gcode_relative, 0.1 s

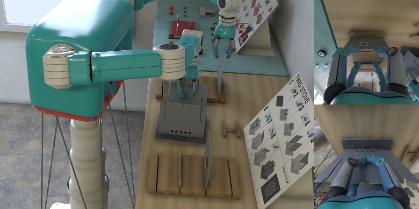R 352 103 102, 0 -16 -99, 79 -61 10, 1, tips 0 -6 123, 7 0 123, 0 8 123, -8 0 123. L 449 334 183, 0 0 -100, 84 -55 0, 45, tips 0 29 123, 29 0 123, 0 -29 123, -29 0 123. Base. Camera 561 -1357 1021, -18 82 -55, 97 24 5

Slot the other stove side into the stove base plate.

T1 G91 G1 X0.3 Y-1.2 Z-0.6 A0.6 B0.3 C-0.1 S0.0
T2 G91 G1 X0.0 Y0.0 Z0.0 A0.0 B0.0 C0.0 S44.6
